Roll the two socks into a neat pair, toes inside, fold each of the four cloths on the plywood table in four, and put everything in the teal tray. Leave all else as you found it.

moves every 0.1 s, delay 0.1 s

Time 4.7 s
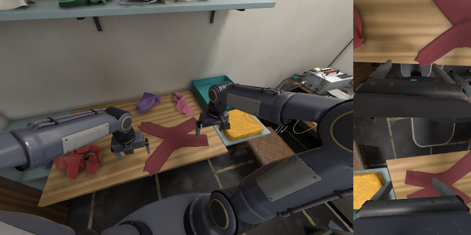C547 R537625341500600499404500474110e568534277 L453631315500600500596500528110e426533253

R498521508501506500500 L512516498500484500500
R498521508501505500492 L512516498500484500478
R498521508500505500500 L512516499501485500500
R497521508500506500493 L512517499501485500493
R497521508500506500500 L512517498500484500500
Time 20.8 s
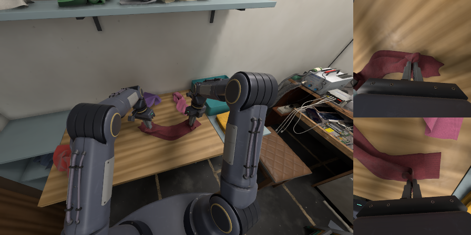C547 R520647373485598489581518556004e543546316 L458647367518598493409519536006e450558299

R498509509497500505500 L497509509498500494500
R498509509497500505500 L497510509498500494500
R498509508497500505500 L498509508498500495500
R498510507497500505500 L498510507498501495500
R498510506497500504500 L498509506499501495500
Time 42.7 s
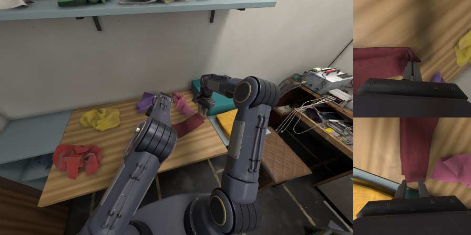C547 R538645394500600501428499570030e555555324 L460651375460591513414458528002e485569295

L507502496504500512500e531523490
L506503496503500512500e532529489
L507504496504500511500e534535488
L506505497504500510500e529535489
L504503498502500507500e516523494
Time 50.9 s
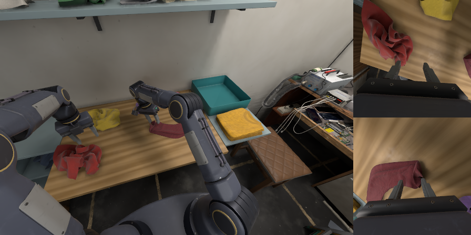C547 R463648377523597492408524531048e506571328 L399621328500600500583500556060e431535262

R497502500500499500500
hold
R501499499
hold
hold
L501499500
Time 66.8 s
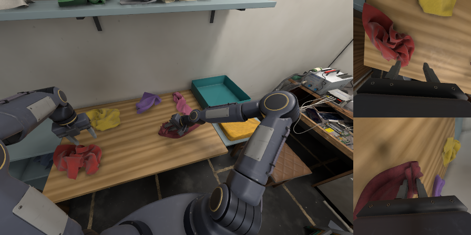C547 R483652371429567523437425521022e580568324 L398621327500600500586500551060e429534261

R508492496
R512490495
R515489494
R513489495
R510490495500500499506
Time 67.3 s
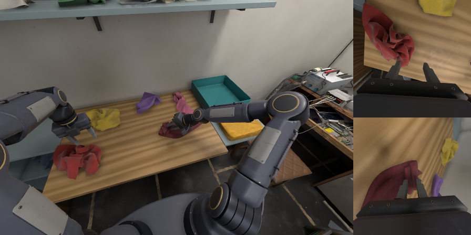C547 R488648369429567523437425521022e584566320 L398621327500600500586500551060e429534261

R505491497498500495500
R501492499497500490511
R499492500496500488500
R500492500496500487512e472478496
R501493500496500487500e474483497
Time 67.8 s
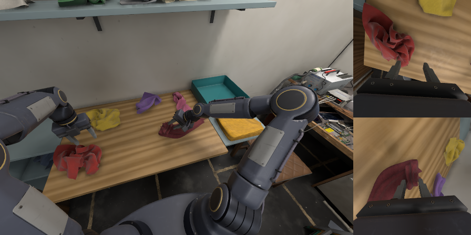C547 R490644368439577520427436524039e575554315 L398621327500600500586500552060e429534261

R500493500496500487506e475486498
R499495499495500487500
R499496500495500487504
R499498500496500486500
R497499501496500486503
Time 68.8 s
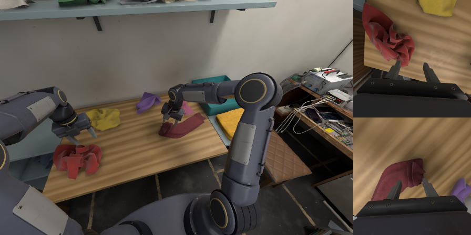C547 R487641370482598506407481531057e551550320 L398621327500600500586500551060e429534261

R487500503496500487500
R492501502497500492500
R497500500499500497500
hold
hold
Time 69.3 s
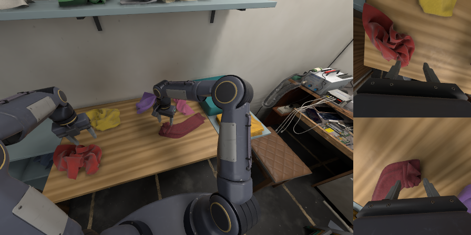C547 R482642371500600500405499531061e539554324 L398621327500600500586500551060e429534261

R494501500498500494496
R487502501496500487500
R484503501495500484500
R487504501495500485500
R490505500495500485500
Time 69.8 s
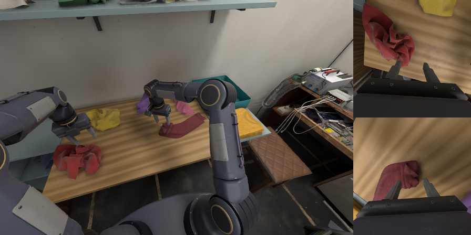C547 R478643372515599496406515531061e527559328 L398621327500600500586500551060e429534261

R492505500495500484496
R494505500495500484500
R497505499495500485496
R499506499497500491500
R501507499499500497496
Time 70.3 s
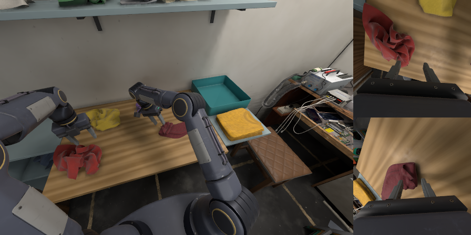C547 R474645372541590486415544528049e507573330 L398621327500600500586500551060e429534261

R504508498
R505509497500500500496
R507509498
R508509498500500500496
R505506498
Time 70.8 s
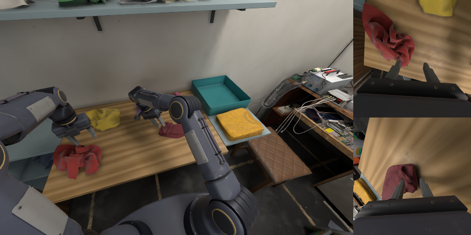C547 R475650371544588485416547528041e507575331 L398621327500600500586500551060e429534261

R502502498500500500496
hold
R501499499501500501496
hold
R501499499500500500496
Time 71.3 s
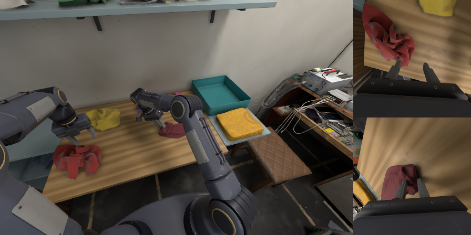C547 R476652371544589486416546528029e508574331 L398621327500600500586500551060e429534261

hold
hold
hold
hold
R501499500500500500494
hold
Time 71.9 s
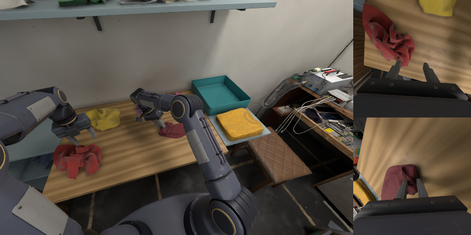C547 R476652371544589486416546528025e508575331 L398621327500600500586500551060e429534261

R501499499500500500494
hold
R500499499500500500496
hold
R501500499500500500497
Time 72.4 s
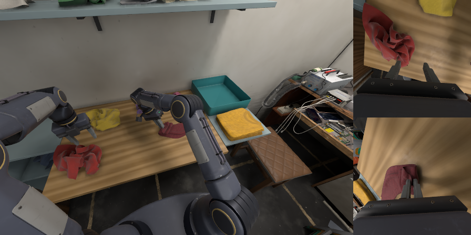C547 R476652371544588485416547528007e507575331 L398621327500600500586500551060e429534261

hold
R501499500
hold
R500499499500500501497
hold
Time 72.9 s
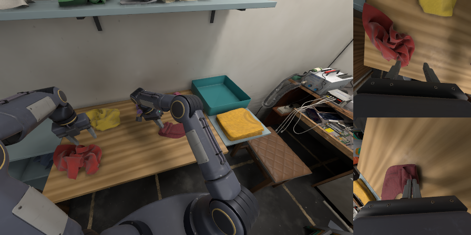C547 R476652371544588485416547528002e507575331 L398621327500600500586500551060e429534261

hold
R501500499500500500504
hold
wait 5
R502492499502500504500
R503485498503500508500e520481498
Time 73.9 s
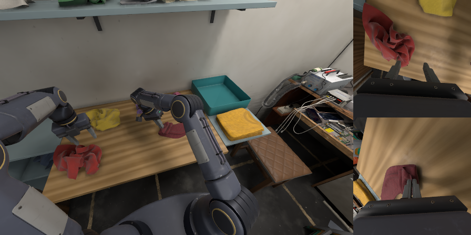C547 R476652371543589486415546528002e508575331 L398621327500600500586500551060e429534261

R503481498504500510500e524479497
R503482499503500510500e523481496
R502483499503500510500e521482495
R501483499503500509500e520484495
R498483499503500508500
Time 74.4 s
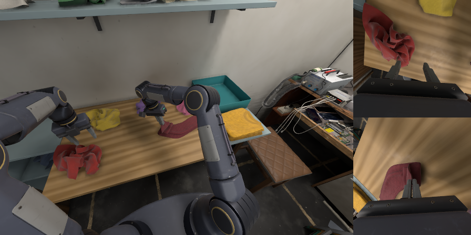C547 R477643370527596491409528530002e519564329 L398621327500600500586500551060e429534261

R497483500502500506500
R494483501502500505500
R491484503502500505500
R489487503502500506500
R489491503502500505500
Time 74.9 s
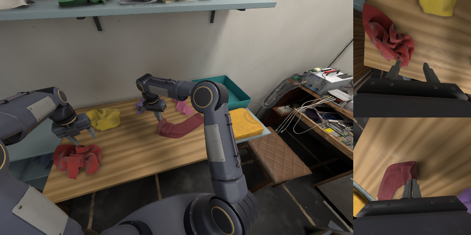C547 R474634371517599495406517531002e524559327 L398621327500600500586500551060e429534261

R487496503501500504500
R484500504501500503500
R483504504501500503500
R482506505501500503500
R482507505501500503500
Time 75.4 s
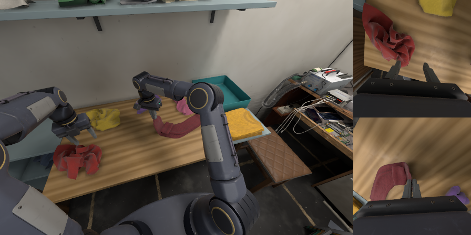C547 R465635374509599497406510531002e520562328 L398621327500600500586500551060e429534261

R482508505
R484510504501500501500
R486512503
R487514503
R488516503
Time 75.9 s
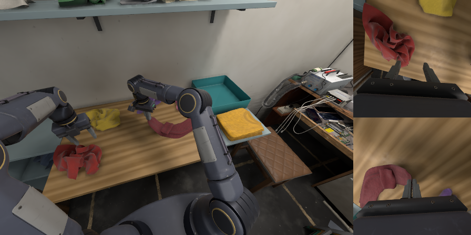C547 R457640376508600498405508531002e514567329 L398621327500600500586500551060e429534261

R488519503
R490518502
R494512501
hold
hold
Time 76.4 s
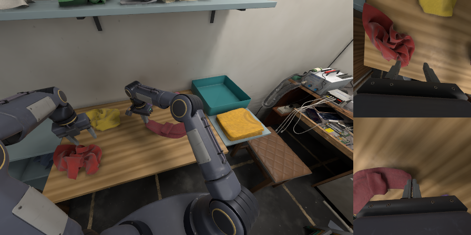C547 R452648378508600498405508531002e508574331 L398621327500600500586500551060e429534261

hold
hold
R498505499501500503500
R496511499502500505500
R497511499502500506500
R499507499502500506500
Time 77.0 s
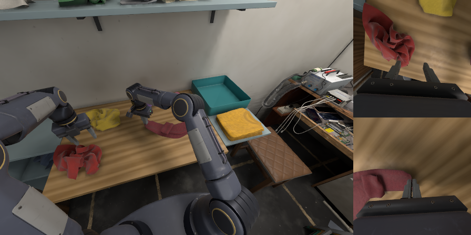C547 R450651377504600499405504531002e509574331 L398621327500600500586500551060e429534261

R502501499503500509500
R504497498504500512500
R508494498504500514500
R510493496504500514500
R511493496505500514500e537486499
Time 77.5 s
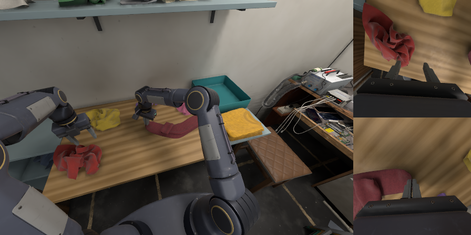C547 R453651377482598506407481531002e524565331 L398621327500600500586500551060e429534261

R511495495505500514500
R511497496504500513500
R511498496504500513500
R511500495504500513500
R512500495504500513500
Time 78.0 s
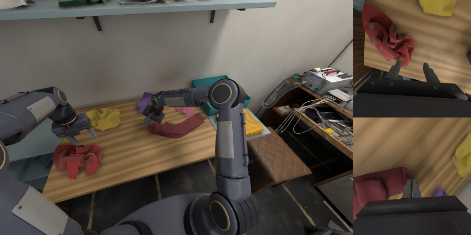C547 R458649375461591513414459529002e538561330 L398621327500600500586500551060e429534261

R512500495504500513500
R511501495504500512500
R511502496504500511500
R510502496503499509500
R510504496503499508500
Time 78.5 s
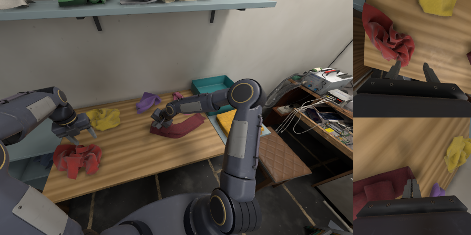C547 R464650373441578519426438525002e556561329 L398621327500600500586500551060e429534261

R509506496503500508500
R509507496503500508500
R508507497502500508500
R505505498501500505500
hold
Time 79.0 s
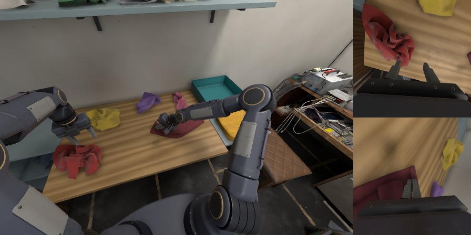C547 R468654372432569522434428522002e565567331 L398621327500600500586500551060e429534261

hold
hold
hold
R499499499501500500510
R498499500501500500507
R498499500
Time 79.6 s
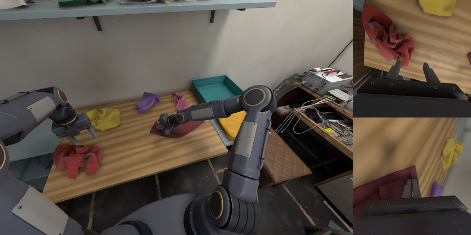C547 R468654372431569523434428522002e566568331 L398621327500600500586500551060e429534261

R499498500500500500510
R500497499
R500497499
R502496498
R504495498
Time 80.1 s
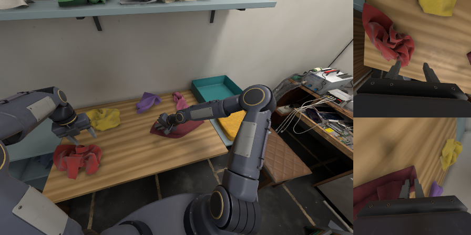C547 R467653372431569523434428521012e565567331 L398621327500600500586500551060e429534261

R507495497
R509494496
R508493496
R506493498499500499506
R503492499497500494500
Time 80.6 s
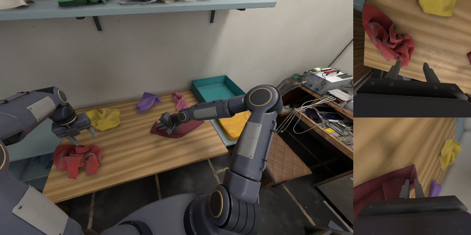C547 R471650371431569523434428521012e569565328 L398621327500600500586500551060e429534261

R500491500496500488512
R498489501495500485500
R499489502495500484506
R499490503495500484500
R498493503495500484504
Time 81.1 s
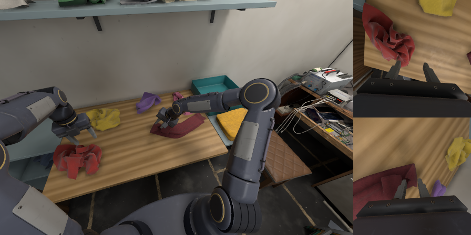C547 R471646371447583517421444526030e559557325 L398621327500600500586500552060e429534261

R497496503495500485500
R495498504495500486504e473504508
R491500504495500486500e470508511
R488501504496500485504e465511511
R484502504496500486500
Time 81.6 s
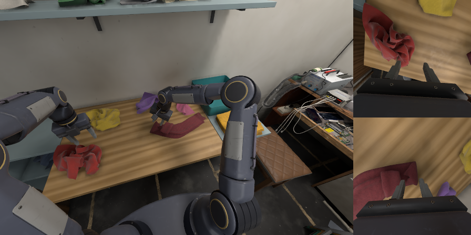C547 R468645374474596508409472530042e541558328 L398621327500600500586500552060e429534261

R482502505496500486504
R481503505495500486500
R481504504496500487500
R488503502498500492500
hold
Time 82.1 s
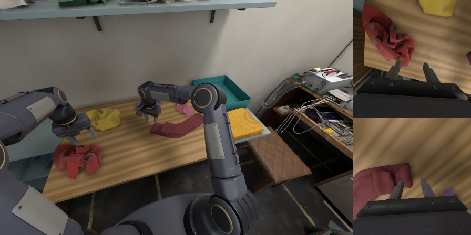C547 R459646376496600501405496531046e523566331 L398621327500600500586500551060e429534261

hold
R501499499500500500500
hold
hold
R504504498498500494496
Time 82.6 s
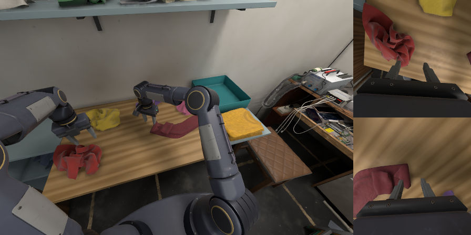C547 R458646376499600500405499531046e520567332 L398621327500600500586500551060e429534261

R508508496495500487500
R509510495494500483494
R509509496495500483500
R507508496495500483500
R506507497495500484494
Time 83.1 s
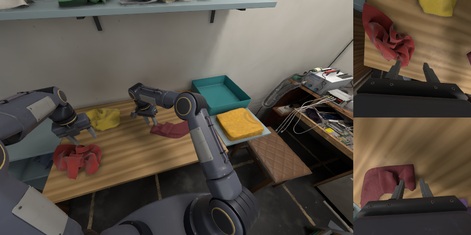C547 R461650375521598493407522530040e510574332 L398621327500600500586500551060e429534261

R504507497497500490500
R503506498
R504505499
R503505499
R502505499
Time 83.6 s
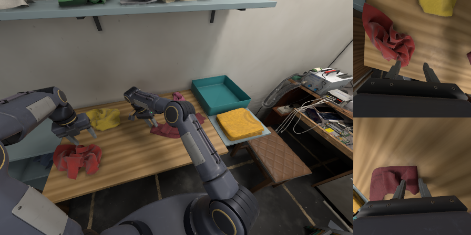C547 R463654374535593489412537529034e502582332 L398621327500600500586500551060e429534261

R502504499500500500497
R502502499
hold
hold
hold
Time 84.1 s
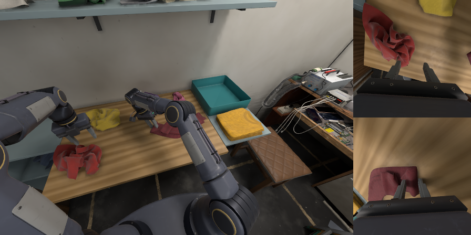C547 R464656374535593489412537529031e502582332 L398621327500600500586500551060e429534261

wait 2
R500500499500500500496
R499500500
R499500500500500500496
R499501499
R500501499500500500496
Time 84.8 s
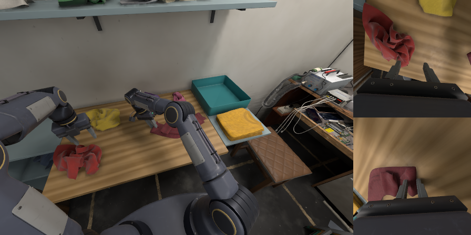C547 R463656374535593489412537529023e501583332 L398621327500600500586500551060e429534261

R500500500
R500500500500500500496
R499500500
R499500500500500501496
R499501500
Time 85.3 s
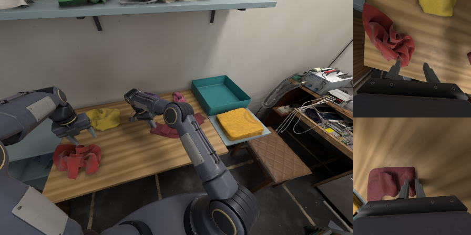C547 R462657374535593489412537529015e501584332 L398621327500600500586500551060e429534261

R500501500500500500497
R499501499
R499500499500500500497
hold
hold
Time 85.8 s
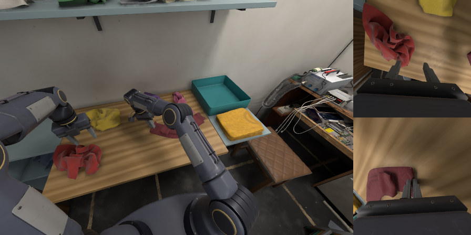C547 R462657375535593488412537529004e500585332 L398621327500600500586500551060e429534261

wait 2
R500500500500500500505
hold
R502497499502500504500
R503491499504500510500
R505486499505500515500
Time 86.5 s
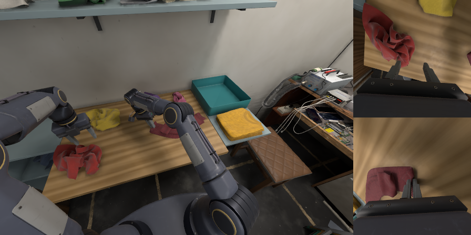C547 R462656375532594490410533529004e501584332 L398621327500600500586500551060e429534261

R506484498505500516500
R507485498505500516500
R508486498505500515500e541475498
R509486497505500515500
R510487497505500516500
